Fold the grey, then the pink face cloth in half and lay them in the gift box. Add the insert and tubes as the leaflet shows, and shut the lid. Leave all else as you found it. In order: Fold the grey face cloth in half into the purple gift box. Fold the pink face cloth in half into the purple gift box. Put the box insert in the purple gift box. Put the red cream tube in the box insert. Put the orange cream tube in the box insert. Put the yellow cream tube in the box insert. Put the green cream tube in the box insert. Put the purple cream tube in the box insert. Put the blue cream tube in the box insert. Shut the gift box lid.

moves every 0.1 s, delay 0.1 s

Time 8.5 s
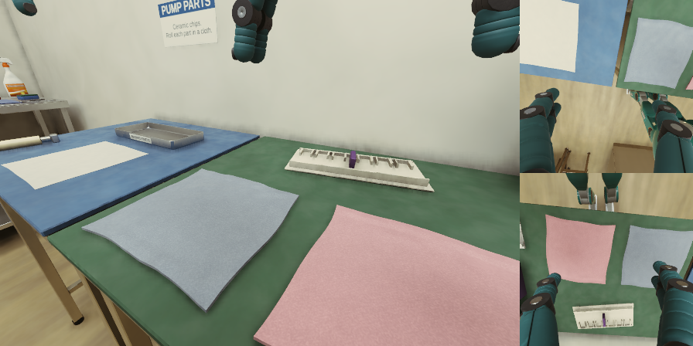C525 R515495293501600500408501538126t500425646i512574647m488574647e580457262 L416481333500600502591501458126t500575645i512426647m488426647e376436269 E523525

L490505500501508499500e493506496
L490508500501509499500e493510497
L491510500500511499500e492510498
L492511500500513499500e493513500
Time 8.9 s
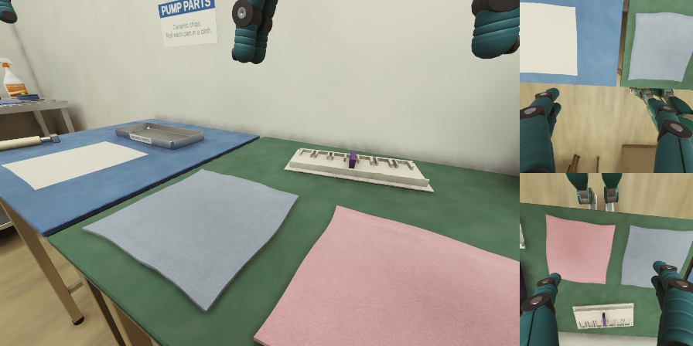C525 R515495293501600500408501538126t500425646i512574647m488574647e580457262 L412484333502600503584500446126t500575645i512426647m488426647e373440268 E523525

L494512501500514499500
L497514501501515498500e493515501
L500516501501517498500e492517503
L504517502500519498500e494518507
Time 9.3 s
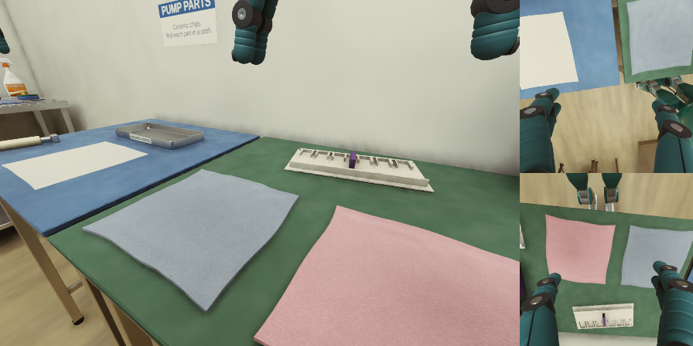C525 R515495293501600500408501538126t500425646i512574647m488574647e580457262 L409490333504600502571499430126t500575645i512426647m488426647e370446268 E523525

L508517503500520498500e498517510
L512519503500523498500e500517512
L515519503500523498500e502518514
L518516503500523499500e503515513
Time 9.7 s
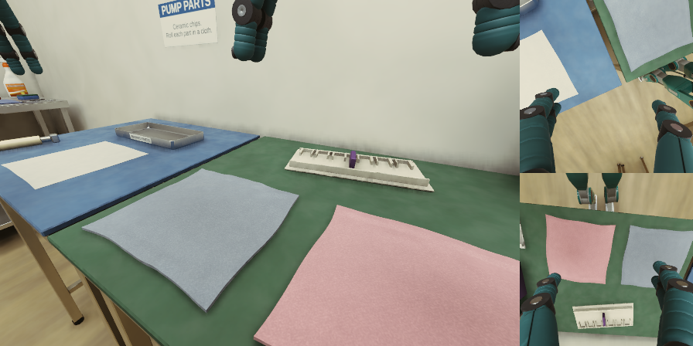C525 R515495293501600500408501538126t500425646i512574647m488574647e580457262 L412497334507600500546497411126t500575645i512426647m488426647e369453273 E523525

L521515503501524499500e506511515
L522513503501524499500e507509515
Re500501500 L523511503501524500500e509508516
L524510502502524501500e511507517
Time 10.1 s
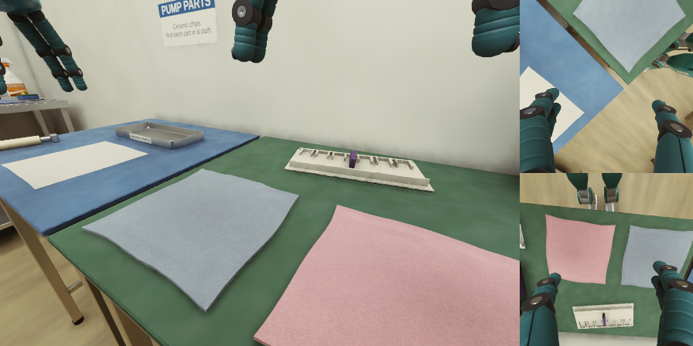C525 R515495293501600500408501538126t500425646i512574647m488574647e580457263 L421503336508600498513497401126t500575645i512426647m488426647e373457280 E523525

L524506502502522501500e511503515
L523508501501521501500e512501515
L522504501502520501500e512500514
L520502501502519502500e511499512
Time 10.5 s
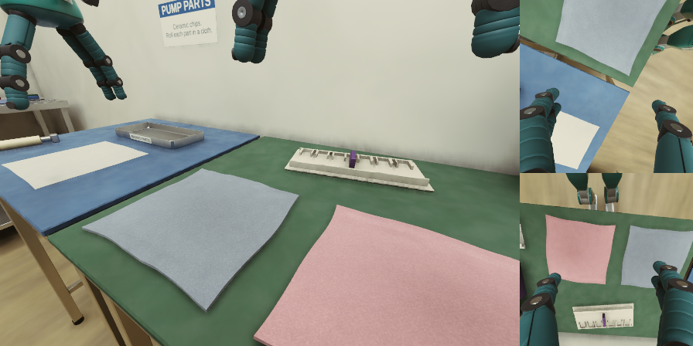C525 R515495293501600500408501538126t500425646i512574647m488574647e579457262 L431507337505600498480499402126t500575645i512426647m488426647e378459286 E523525

L517503501501517502500e511499512
L515500501502514502500e509498509
L512501500501512502500e507499507
L509499500501509501500e506497505
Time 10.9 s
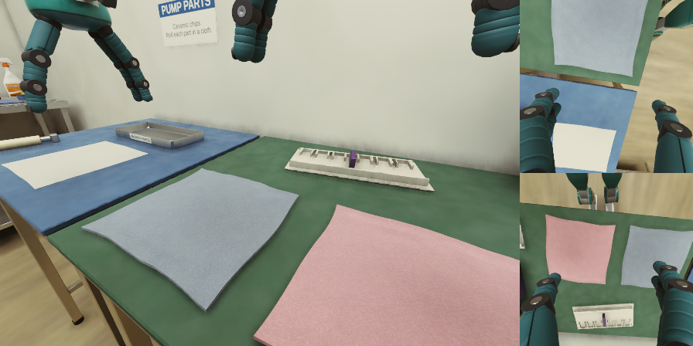C525 R515495293501600500408501538126t500425646i512574647m488574647e580457262 L438507337501600499457500410126t500575645i512426647m488426647e382458290 E523525

L507501500501507501500e505498504
L504500500e502500502
L502499500500501500500e501499501
hold
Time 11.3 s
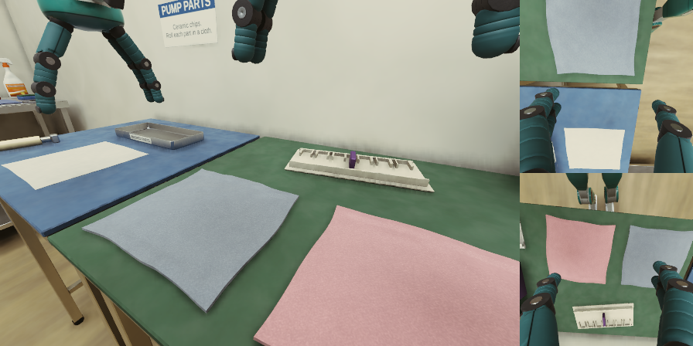C525 R515495293501600500408501538126t500425646i512574647m488574647e580458263 L441508337500600500449500414126t500575645i512426647m488426647e383458292 E523525

hold
hold
R496509505500511500500t500501500i500499500m500499500e498493499 L504507501t500498500i500502500m500502500
R492519511500522501500t500510500i500490500m500490500e495493501 L509514501t500490500i500510500m500510500
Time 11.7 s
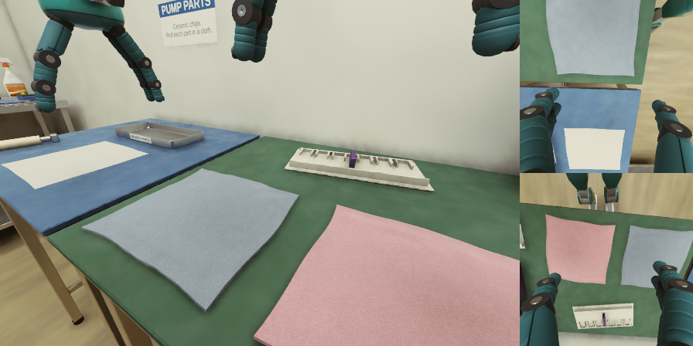C525 R515496293501600500408501540126t500425646i512574647m488574647e579456262 L441508337500600500449500414126t500575645i512426647m488426647e384458292 E523525

R490522514500526501500t500512500i500488500m500488500 L511516502t500488500i500512500m500512500
R490523513500526501500t500511500i500489500m500489500 L511517502500501499500t500489500i500511500m500511500
R490521513501526501500t500508499i500490499m500490499 L511515502t500492500i500511500m500511500
R490521513501526501500t500506500i500489500m500489500 L511515501500500499500t500494500i500511500m500511500
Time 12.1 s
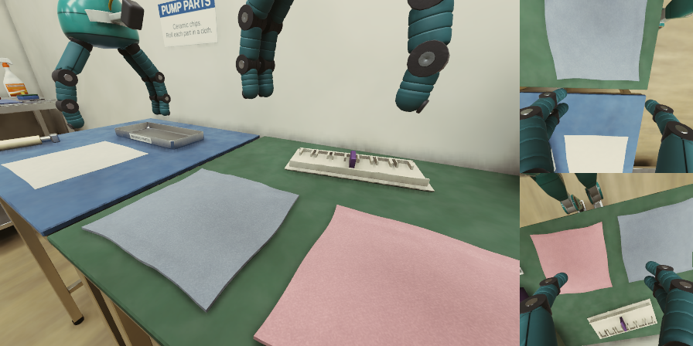C525 R511505299500600500430500572106t500438646i512561647m488561647e575458264 L446515338501600500449500414106t500562646i512439647m488439647e386461295 E523525

R490522512500525501500t500506500i500489500m500489500 L509515501t500495500i500511500m500511500
R490522512500525501500t500506500i500488500m500488500 L509516501499500499500t500494500i500511500m500511500
R490521513501526501500t500507500i500489500m500489500 L509516502t500493500i500511500m500511500
R490520512501526501500t500508500i500490500m500490500 L509516502t500492500i500510500m500510500
